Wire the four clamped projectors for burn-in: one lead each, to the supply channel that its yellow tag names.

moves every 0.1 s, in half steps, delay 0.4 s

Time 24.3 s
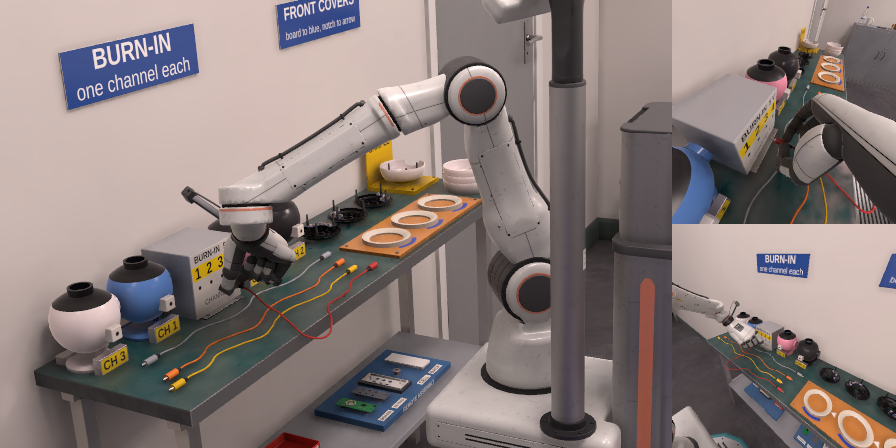C518 R440669688459589522548500588000t526560654i526585656m509564589r486560580l469560572e550575654

R481500506489498480500
R481500506489498480500
R484500507492500486500
R486498508
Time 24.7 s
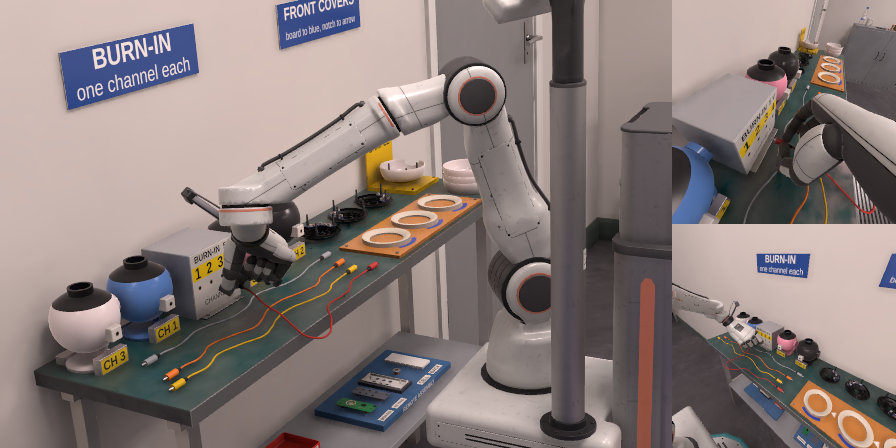C518 R440669688460589522548500588000t526560654i526585656m509564589r486560580l469560572e549575654

R488496508
R491494503
R493494501
hold
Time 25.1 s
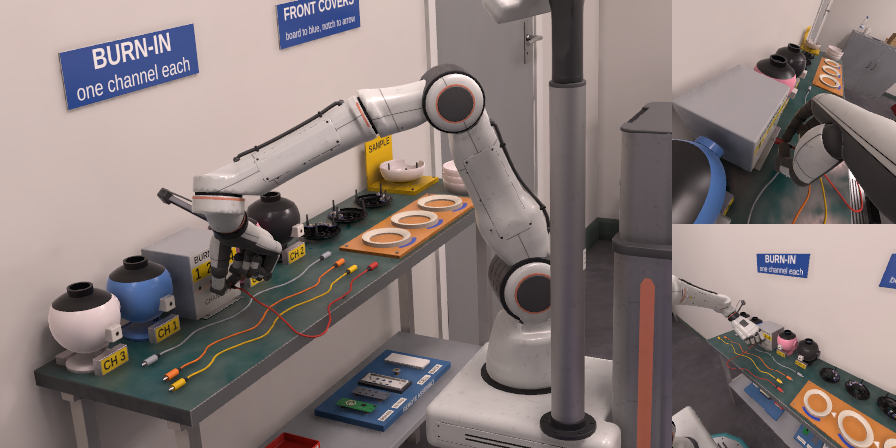C518 R436670689473595515547499588000t526560654i526585656m509564589r486560580l469560572e540578654

hold
hold
R496494501496508496500t503517491i503483491m500500501
R491492503493514490500t504522486i505478487
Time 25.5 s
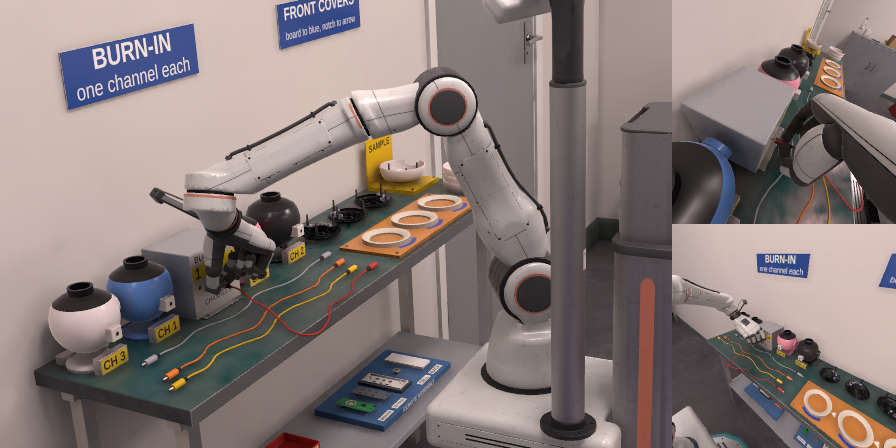C518 R434669689474595515547499588000t525560654i526585656m509564589r486560580l469560572e538579654

R489496505495510491500t504523486i505477487
R488496508r499501499
R487496509m500500499
R488498511
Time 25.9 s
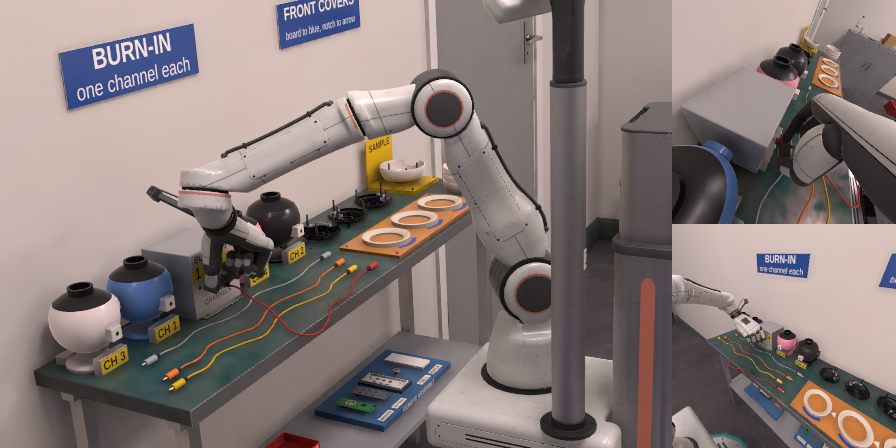C518 R434669689476596514551500586000t525560654i525585656m509564589r486560580l469560572e537580654

R491498508
hold
hold
R496498507t505519488i504480489
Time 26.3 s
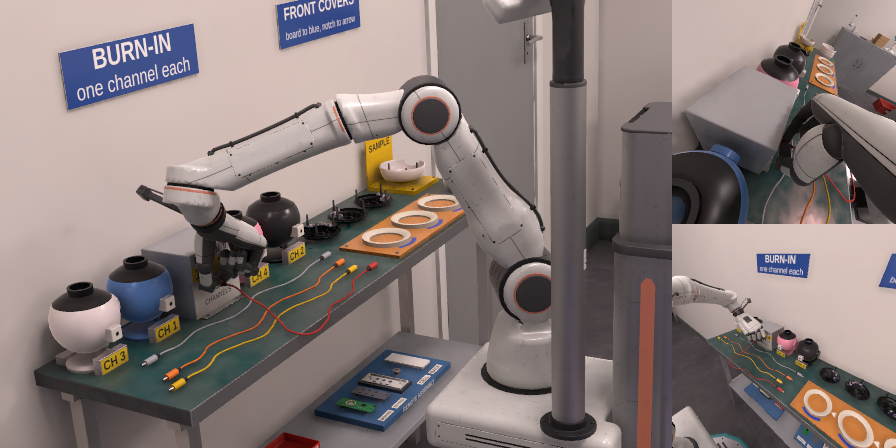C518 R432668690480597513554500584000t524560653i525585656m509564589r485561579l469560572e532582655

R497498506501498501500t504515492i503484492
R503498503507494510500t504513493i503486493
R506498500511490517500t503511494i502488494
R506498500508492512500t503510495i502490495
Rt502509495
Ri502491496
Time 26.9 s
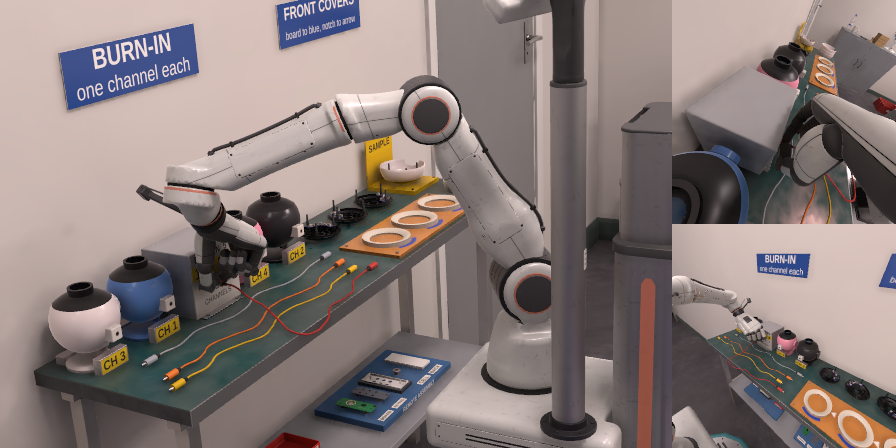C518 R432668690479597513554500584000t524560653i525585656m509564589r485561579l469560572e532582655

R501498501t502508495i502492496
Rt501506497i501494498
Rt500502499i500498499
Rt500499500i499500500
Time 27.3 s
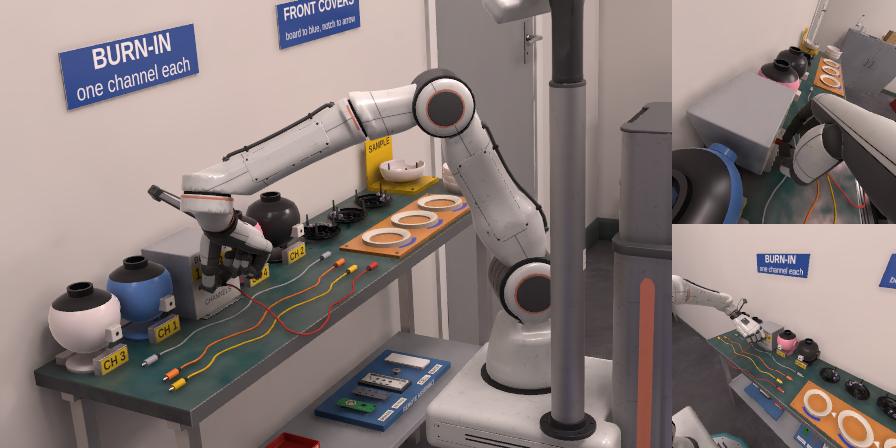C518 R432668690471594518550499587000t525560654i525585656m509564589r485561579l469560572e537579654

R503500500500500503500t500499500i500501500
R504500499t500498500i500502500
R507500499501500504500t500497500i500503500
R510496496503500506500t500492500i499506500m500499503r500499502l500499502
R524484494503502503500t500487500m500499508l500500504
R541472491503508503500t500490500i500502500m500499508r500497509l501498505
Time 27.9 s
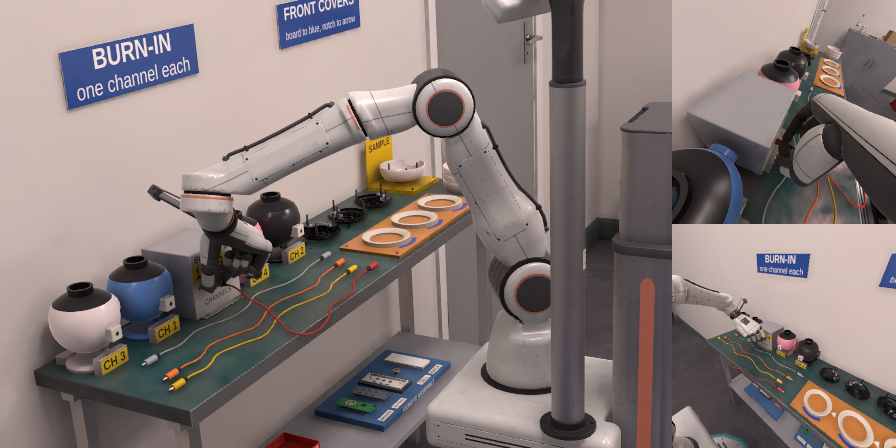C518 R432668690470594518550500587000t525558654i525586656m509564589r485561579l469560572e538579654

R564464498503516506500i500498500m500500509r500498506l502497508
R582464511504526507500i500496500m500500508l501498505
R590468526507536507500m500499507r501498505l500500504
R591476538508544506500m500499505l500500502
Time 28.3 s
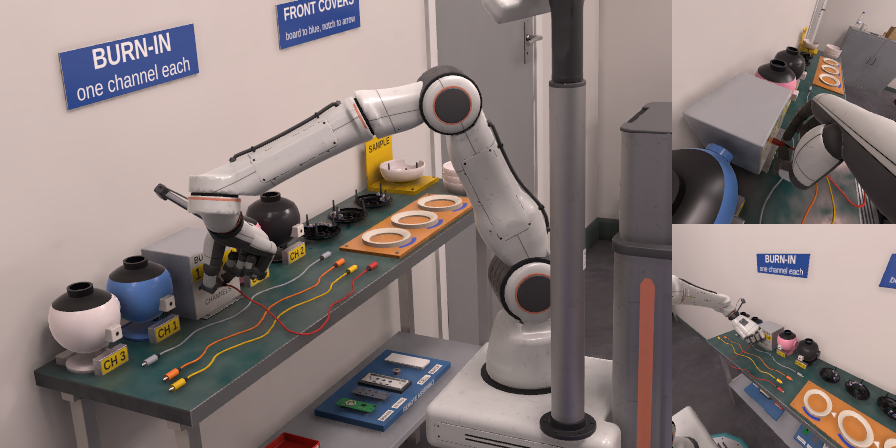C518 R434667689468593519550500586005t525551654i525591656m509563592r485560581l468559574e541578654

R583484551507548504500i500499500r500499504l501500502
R579488563506550503500r500500502
R570494572503552500500r500501502l501499502
R563500576501554499500r500501502
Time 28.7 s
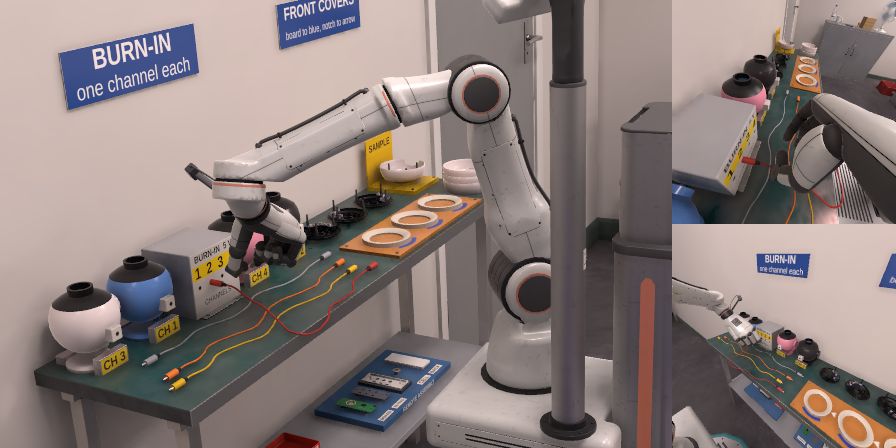C518 R451660691467590529565500576009t525545654i525589656m509562603r486557588l469557581e552574654

R555508580500552497500
R554514581500552497500
R552524582497552497500
R548532581496550498500
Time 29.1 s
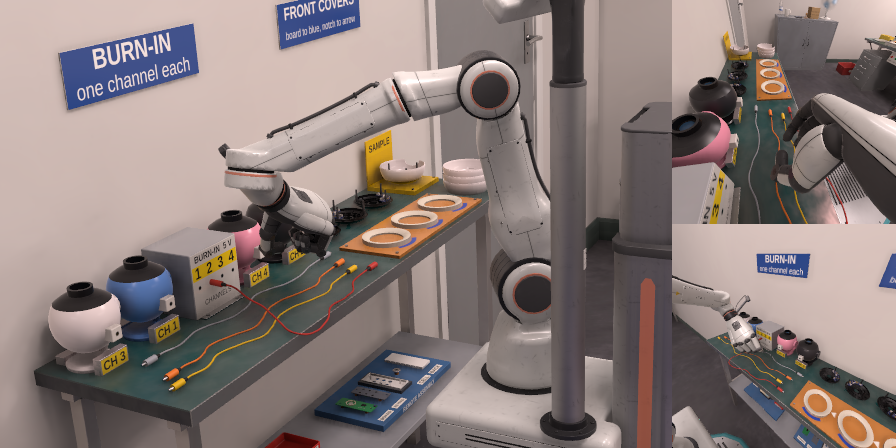C518 R468657705476587542588501548009t525545654i525589656m509561605r486556592l470556583e556574657

R541544576493544498500
R530550565492536500500
R514546544492522500500
R502536526493510501500
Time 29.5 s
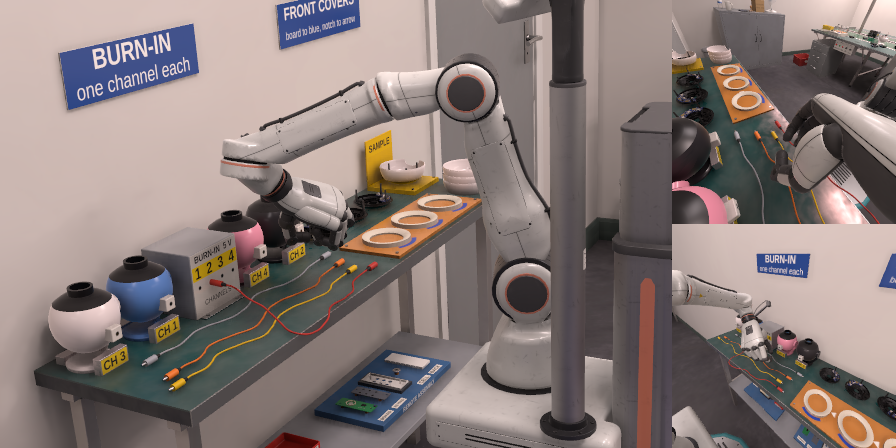C518 R481660722494588547599501511009t525545654i525589656m509561605r486557594l470556584e548576662

R498522510496504501500
hold
R501498499
hold
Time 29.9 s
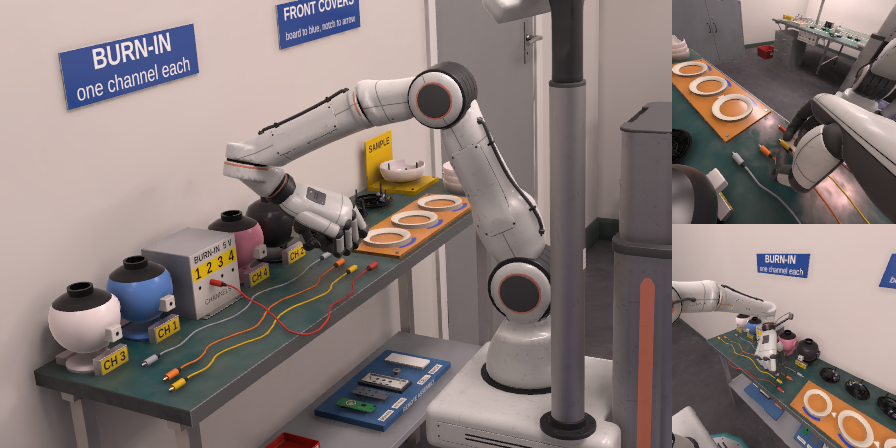C518 R488670735507591541599500484009t525545654i525589656m509561605r486557594l470556584e539580671

hold
hold
hold
R501498499
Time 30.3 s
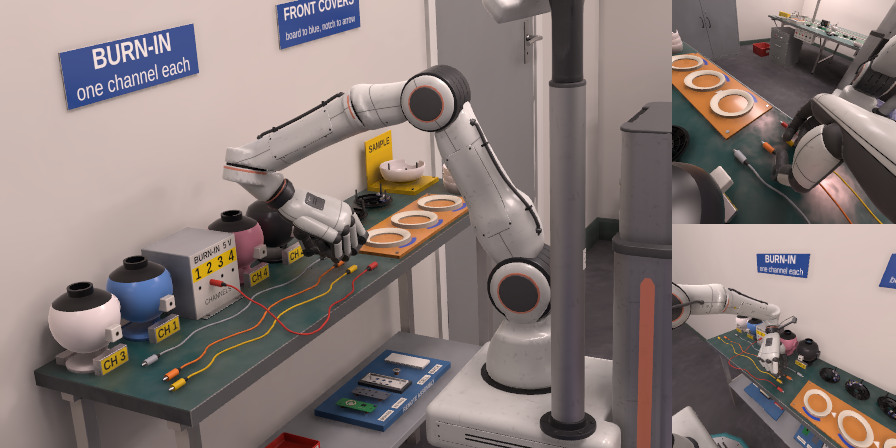C518 R487673737507592539598500482009t525545654i525589656m509561605r486557594l470556584e537581673

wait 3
R504500504496498501500
R508500512490494501500
R509504519486494502500
R509508522483494502500
R509512519483494502500
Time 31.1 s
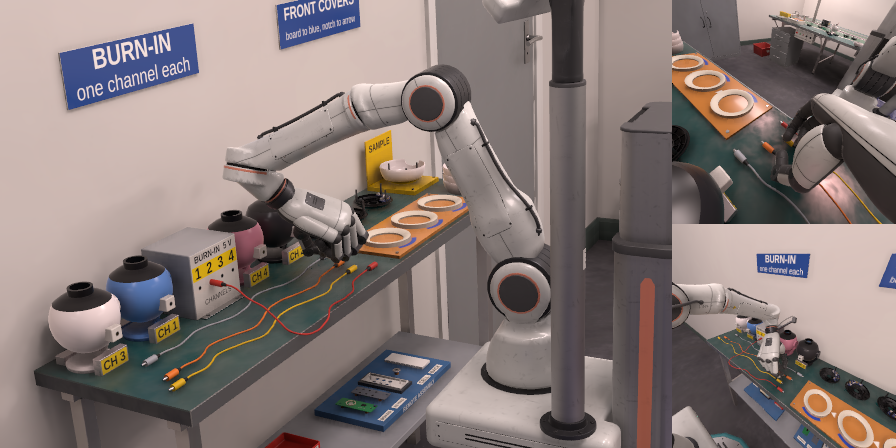C518 R487673736507592539598500482009t525545654i525589656m509561605r486557594l470556584e537581672

R508516517486494502500
R505520514489496502500
R504524510491498503500
R503522506496498501500
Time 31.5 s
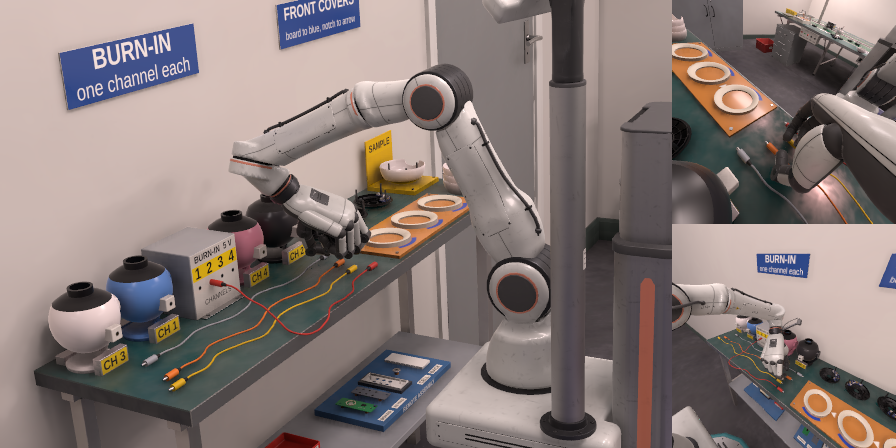C518 R488675739505595529599499487009t525545654i525589656m509561605r486557594l470556584e538581675

R501516501
R501508499500500500500
hold
hold
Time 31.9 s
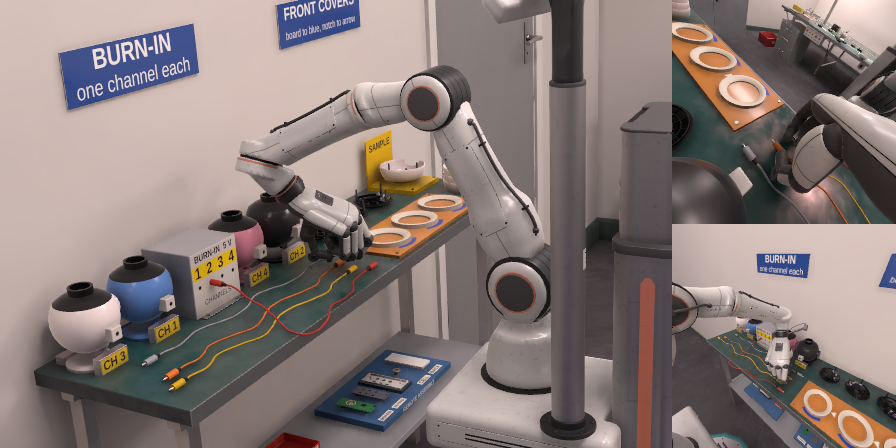C518 R489680742502598520599500489009t525545654i525589656m509561605r486557594l470556584e537582678

Rt499504500i500495500
hold
hold
Rt500503500i500495500
hold
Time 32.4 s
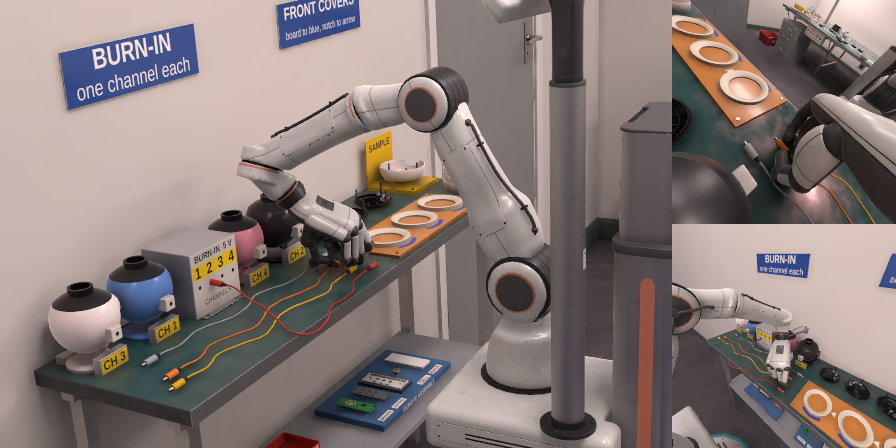C518 R489682742502598519599499490008t525545654i525588656m509561605r486557594l470556584e536583678

Ri500495500
Rt500500499i500499499
Rt501505498i501495497m500500497r500501497l500500497
Rt502510495i502491494m500500495r500500496l501500496
